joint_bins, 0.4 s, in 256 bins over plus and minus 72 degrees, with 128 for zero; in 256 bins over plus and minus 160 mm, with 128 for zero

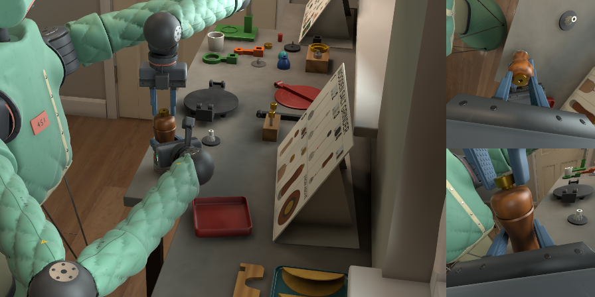R joints 81 50 -89 129 -23 47 -80, 460 16 84, -57 80 -19, 81 58 0, 48. L joints 105 33 -78 133 112 -96 -156, 460 16 172, 0 0 -100, 98 19 0, 33. Torso joints 445. Camera 902 -1561 1020, -16 85 -50, 98 19 2

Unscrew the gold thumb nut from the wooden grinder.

128 128 128 128 128 128 128 87 128 128 128 128 128 128 126 40 128
